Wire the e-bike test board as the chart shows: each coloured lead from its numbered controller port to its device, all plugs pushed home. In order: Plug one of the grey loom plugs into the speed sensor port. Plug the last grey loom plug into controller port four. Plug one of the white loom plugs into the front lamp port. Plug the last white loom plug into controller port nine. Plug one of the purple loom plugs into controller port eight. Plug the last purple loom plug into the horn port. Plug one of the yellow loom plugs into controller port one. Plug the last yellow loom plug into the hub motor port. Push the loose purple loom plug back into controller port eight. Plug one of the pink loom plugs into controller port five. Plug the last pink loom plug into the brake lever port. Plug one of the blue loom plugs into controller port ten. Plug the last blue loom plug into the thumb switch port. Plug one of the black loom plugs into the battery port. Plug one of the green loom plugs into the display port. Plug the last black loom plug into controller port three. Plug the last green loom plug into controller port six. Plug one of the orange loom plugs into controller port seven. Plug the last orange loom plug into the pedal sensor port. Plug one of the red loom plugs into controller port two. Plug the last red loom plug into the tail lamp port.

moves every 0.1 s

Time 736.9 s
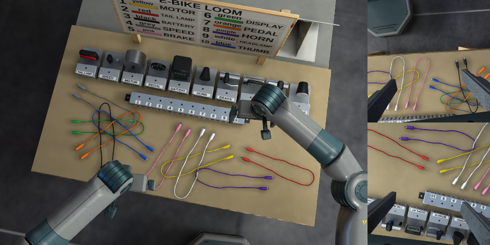C577 R556808319500600500401500510128e615755259 L457795266500600500401500510128e406708200

R501499498 L501499499
R501496498 L501496499
R501489499e497492500 L501489499e501491503
R501480499e497482500 L501479498e501481503
R501471498e497474500 L501471498e501473503
R501468498e497471500 L501468498e501470503
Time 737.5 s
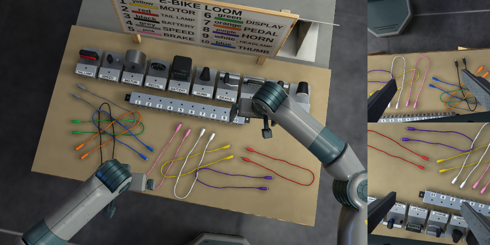C577 R556803319500600500401500510128e615750259 L457790266500600500401500510128e406703200

R501469498e497471500 L501469498e501470503
R501476499e497476501 L501475499e501474504
R501485499 L501485499
hold
hold
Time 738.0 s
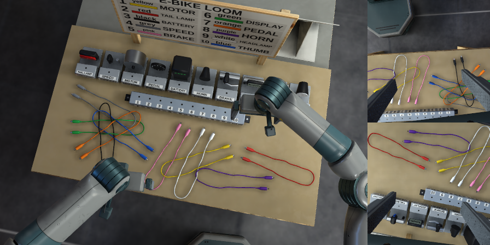C577 R556795319500600500401500510128e615741259 L457782266500600500401500510128e406694200

hold
hold
hold
hold
B500502500
B502509499
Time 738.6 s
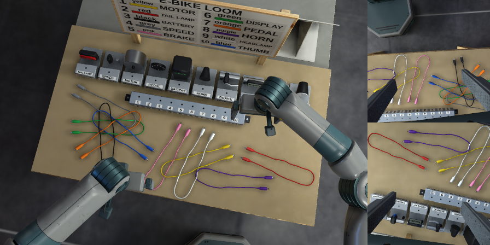C577 R556794319500600500401500510128e615741259 L457782266500600500401500510128e405694200

B504519497
B506530495
B508539494
B510546492
B512552491
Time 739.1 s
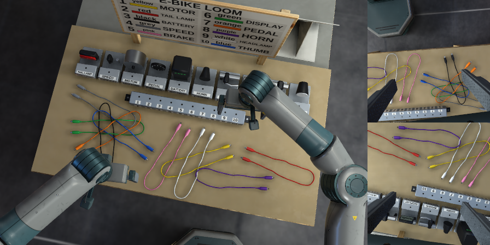C577 R543794324500600500401500512128e601741263 L443782273500600500401500512128e391694208

B513557491
B513561491
B513562490
B513561490
B513559491
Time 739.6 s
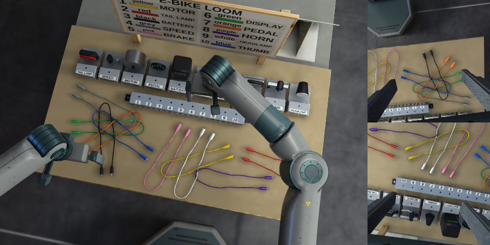C577 R518794334500600500401500515128e574741271 L417782287500600500401500516128e362694224

B512556491
B511550492
B509542493
B507534494
B505525496
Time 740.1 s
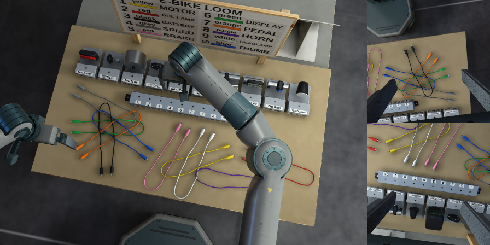C577 R499794343500600500402501518128e554741278 L396782298500600500402500518128e341694237

B503515498
hold
hold
hold
hold
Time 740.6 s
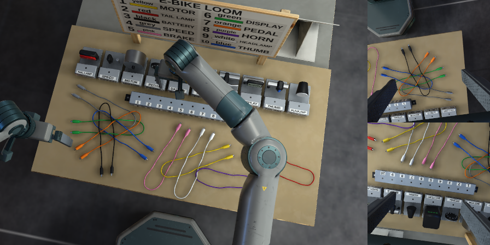C577 R497794344500600500402500519128e551741279 L395781299500600500402500519128e337694239

hold
R510508491494508507500 L481496497506497499500
R523515482489517515500 L465492494512495498500
R532520475485523520500 L455488491515493497500
R529515476486522519500 L459489490514493498500e453552458
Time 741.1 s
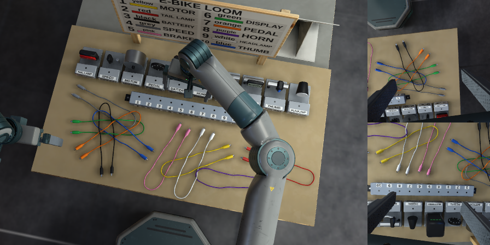C577 R502798341488599492406491532128e560747278 L385780299502600510401500514128e328701229

R522510480487518516500 L465491492512494499500
R517507484488515514500 L469494495511495500500
R514506486489514512500 L470495496510495500500
R515505486490514512500 L471494495510495500500
R515502486491514511500 L473493494509495500500e482542480
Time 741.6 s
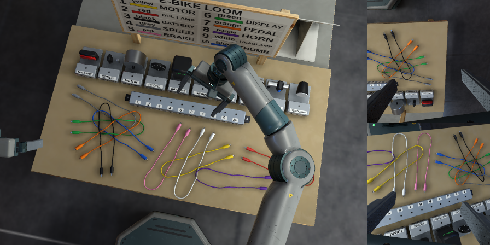C577 R509802334465592481419481556128e574756274 L372777297503597526400501507128e314723216

R514500486491513511500 L475493494509496501500e488527477
R512499488491512510500 L476494494508496501500e494507470
R512499489491512509500 L476495494508496501500e498492463
R511498490491512509500 L475495494508496501500e502482459
R511497489491512509500 L475495494508495500500e505479459
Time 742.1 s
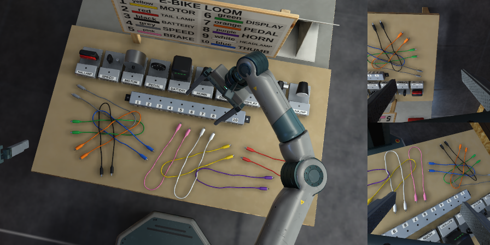C577 R514802330450583478433479571128e584762269 L362775295501593537400500501128e311727203

R513496489490513511500 L472494494510495500500e507479453
R518493487486519515500 L461493492514493501500
R523489486482525518500 L449492490518491501500
R530483485478531522500 L461500488516491501500
R535477488474535525500 L487513489509493501500
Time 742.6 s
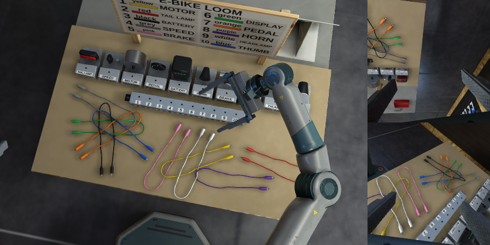C577 R521799325428567480461485591128e596771259 L346773292496584554400500492128e314721178

R540473493472538526500 L523524494498497500500
R544472500470539527500 L550529501489502500500
R541475505473534523500 L558527505485505499500
R535479506478528519500 L552521504485505499500
R528483505483522515500 L542516502488505499500e492529568
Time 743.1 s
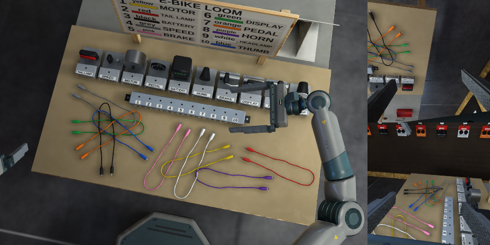C577 R536790325407537501507514599128e614780240 L359782293496588547400500492128e312724194

R525484504486519513500 L536512500489504499500e494536566
R523487504487517511500 L533511500490504499500
R520489505489514509500 L528509501492504500500
R517493505491511508500 L521508501494503500500e501533544
R514494504493509506500 L516506500495502499500e504507526
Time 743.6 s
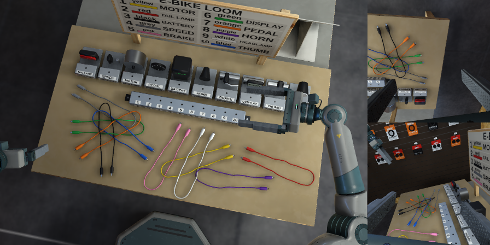C577 R546785328405523520528537589128e620781230 L374788294499594533400499498128e310738218

R513494503494508506500 L514505499495501499500e507482515
R512494502495508505500 L514504498496502499500e511465509
R512494502495507505500 L516504498496502500500e513459510
R513495503495507505500 L516503500496502500500
R513495504494507505500 L516504501496502500500
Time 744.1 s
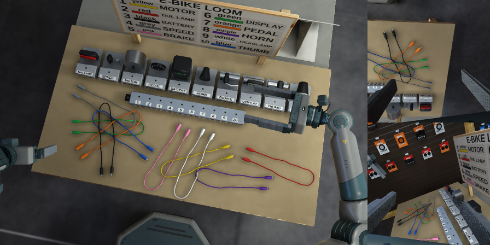C577 R551783329406518528534546582128e622782226 L380790294500596527400500500128e314727223

R512495504494508505500 L515504501496502499500
R512494504494508505500 L516504500495502499500
R520492506491513508500e509496484 L524507501493503500500
R531491510487518512500e512495478 L535511502490504500500
R541490514483523516500 L546514503487506501500
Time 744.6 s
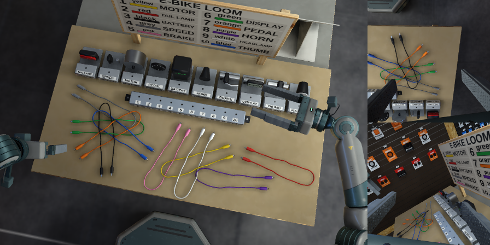C577 R558780332410514540540559570128e626781220 L388793295500598518400500504128e322712231

R552489518479528520500 L556517504484507501500
R560488521477533524500 L564519506481508501500
R567489522476536528500 L570522507479509501500
R571489522476538530500 L574524506478509502500
R572490520477538533500 L560519504483507501500
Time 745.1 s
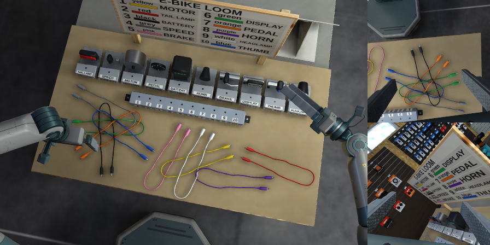C577 R582777341432506573538588528128e632777207 L413801298498600492401499515128e350697260

R571491517478538535500 L538512501490505500500
R563493512481536534500 L516505499496502499500
R553493507485532532500
R545495504487529531500
R542501503487529533500
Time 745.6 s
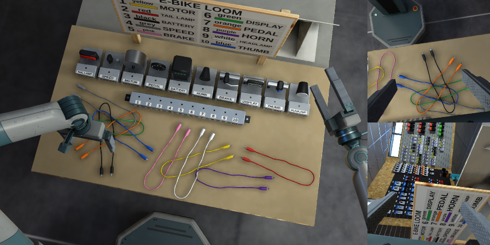C577 R606774347471506596496600493128e636766198 L423804298497598483402500519128e361697269

R541507502486530538500e502464502
R537514498484531541500e500469504 Le499503503
R529521493483531543500
R514529488481530543500
R500535484479529543500
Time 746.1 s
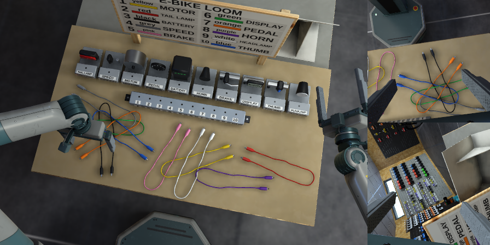C577 R620780347505521598439578486128e636754198 L423804299497598483402500519128e360698270

R484541479476527543500
R470546473474526542500
R454549463470524541500
R441549454466523539500e491483527
R429544443463520535500e489481530
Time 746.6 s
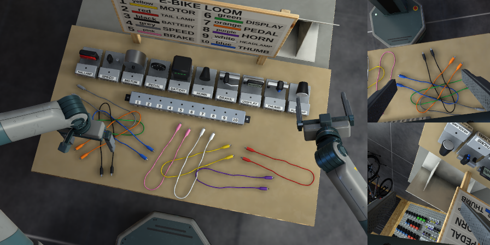C577 R609798336514561578403526497128e634749205 L423804299497598483402500519128e360698270

R422537434461518530500e488480531
R420528426460514524500e487481531
R421518420459511519500e485481533 L499499499
R427507414458508514500e484479532
R432497409458506510500e483478531 L499499499
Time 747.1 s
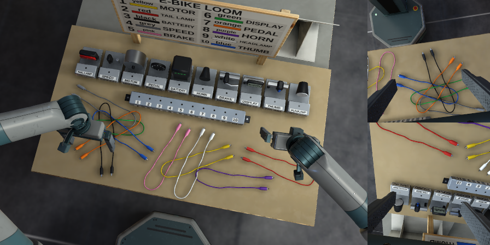C577 R579810307500595533401495514128e629741216 L423804299497598483402500519128e360698270

R440486405458504505500e481476531
R448478406459502502500e480475530
R465479429469500500500e484482524
R480486459
hold
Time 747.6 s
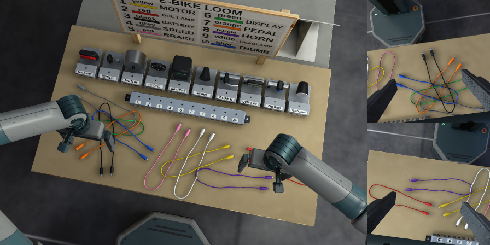C577 R561804275497599486402500519128e624733225 L422804299497598483402500519128e360698270

R498498495
hold
R500499499499500500500
hold
hold
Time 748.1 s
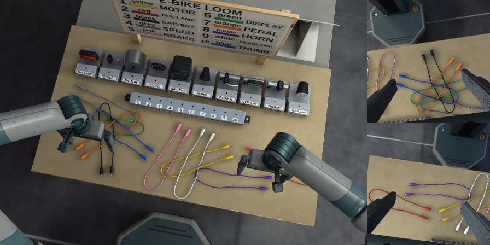C577 R560804273497598483402500519128e623733226 L423804299497598483402500519128e360698270

hold
hold
R499499498 L499498498
hold
hold
hold
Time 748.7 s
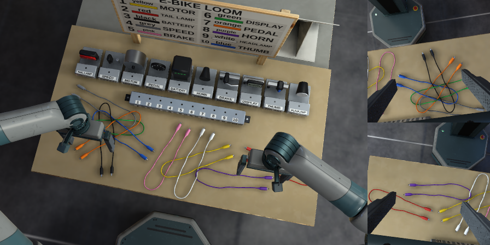C577 R560804273497598483402500519128e623733226 L422804298497598483402500519128e360698269

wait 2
L499499499
L497498500500499500500
L494497500501498500500
L491495501501497500500
L488494501501497500500
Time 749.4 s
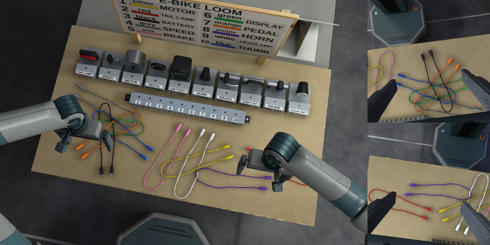C577 R560804273497598483402500519128e623733226 L420803299497599484401500517128e359698268

L485493501501496500500
L483492501502495500500e491497489
L481491502502494500500e490495486
L478490501502493500500e488495484
L476489501502492500500e485496483
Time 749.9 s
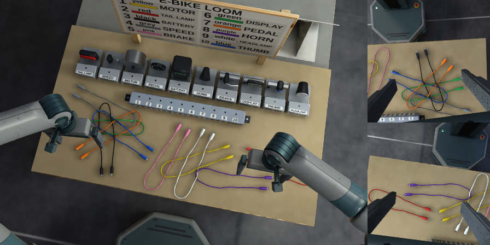C577 R560804273497598483402500519128e623733226 L413800300499599486400500509128e354696263

L474489501502491500500e483497481
L472489500502490500500e481499480
L470489499502490499500e479500477
L469488497503490499500e477501474
L468489496502489498500e476503473
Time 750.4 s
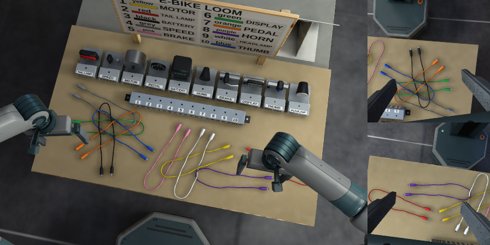C577 R560804273497598483402500519128e623733226 L402795300502599489400502495128e345696253

L468490494502488498500e475505472
L468491494502488497500e475507472
L469493492501488496500e475509471
L470494491501488496500
L472496489501488495500
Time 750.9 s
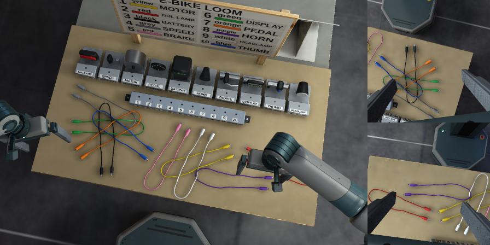C577 R560804273497598483402500519128e623733226 L389793297509599492403507478128e333699240

L473498488500488495500e474518471
L476500487500489494500e475521472
L479503487499489493500e476523473
L482505486499490492500e476527474
L486507486499490491500e477531476
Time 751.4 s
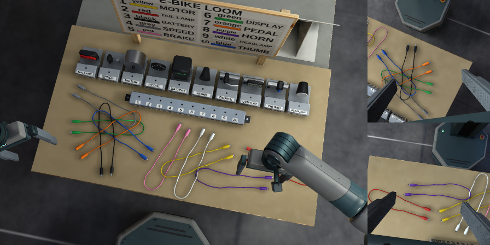C577 R560804273497598483402500519128e623733226 L380794293521598494409517463128e322709227

L490509486498491491500e478534479
L494511487498492490500e480537483
L499513488497493490500e482538487
L504513489497494490500e483542490
L508514489497495490500e485545493
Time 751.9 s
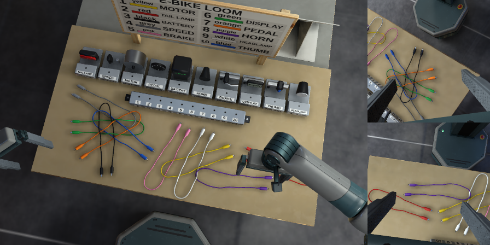C577 R560804273497598483402500519128e623733226 L378798288535593494417529453128e314724218

L513514490497497489500e487548497
L517515492496498489500e490548503
L522514493496500489500e493549509
L526513494496501490500e495549512
L529512495496503490500e498548517
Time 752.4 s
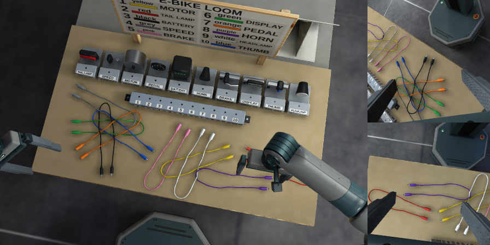C577 R560804273497598483402500519128e623733226 L385804286548587491422538450128e309742218

L532511496496504491500e500546521
L533510497497506492500
Re499501501 L534508498497507493500e506540527
L533507499498508495500e508536530
L533506500499509496500e511532533
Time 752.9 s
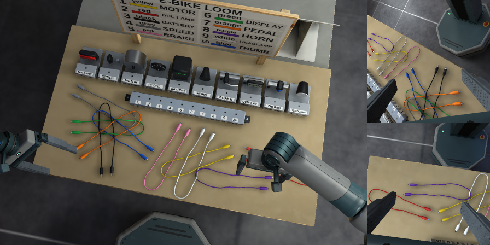C577 R560804273497598483402500519128e623733226 L397808285556581483423544453128e310758227

L533506500499511498500e513528536
L531506501500511500500e515522537
L528505501501512501500e517516538
L526504502502512502500e517512536
L524503502503512504500e519509537
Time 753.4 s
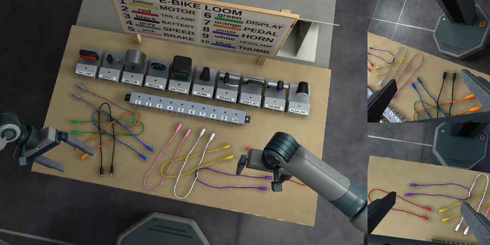C577 R560804273497598483402501519128e623733226 L410811286553581474416544468128e316766241

L522502503503512505500e520503538
L520501503503512506500e520499537
L518500504504512506500e520496535
L517498505504512507500e521492535
L515498505505511508500e523491534
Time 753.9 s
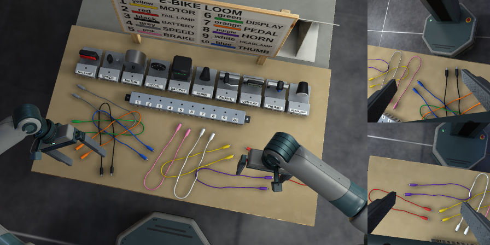C577 R560804273497598483402501519128e623733226 L418812289541586470409538484128e323766255

L513497506505511508500e522487532
L511496506505510508500e521485529
L510496506505510509500e522484529
L508494506505509509500e522482527
L507493507505508509500e520482524
